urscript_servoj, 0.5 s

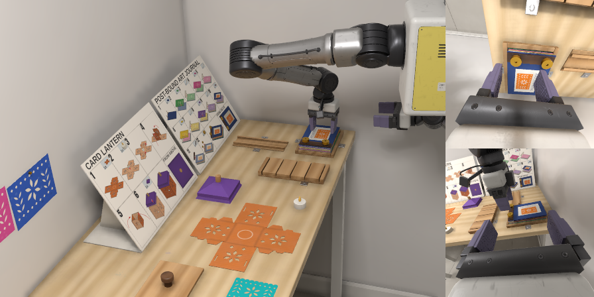R joints 12 11 -63 106 55 -19 142, 309 182 965, 21 97 -6, 98 -21 0, 94. L joints 43 80 -82 131 57 -67 -140, 292 369 923, 0 0 -100, 28 96 0, 60. Torso joints 446. Base. Camera -1720 342 1937, 86 16 -47, 15 -99 -6
servoj([0.2137, 0.1981, -1.1067, 1.8540, 0.9582, -0.3273, 2.4774]) # right
rq_move(0) # right
servoj([0.7590, 1.4036, -1.4397, 2.2783, 0.9997, -1.1647, -2.4384]) # left
rq_move(92) # left
set_torso([0.446])
set_base([0.000, 0.000, 0.0000])

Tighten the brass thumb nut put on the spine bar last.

servoj([0.2131, 0.1978, -1.1061, 1.8543, 0.9572, -0.3281, 2.4778]) # right
servoj([0.8197, 1.4884, -1.3767, 2.3392, 1.1229, -1.2218, -2.5004]) # left
set_base([0.000, 0.000, 0.0003])
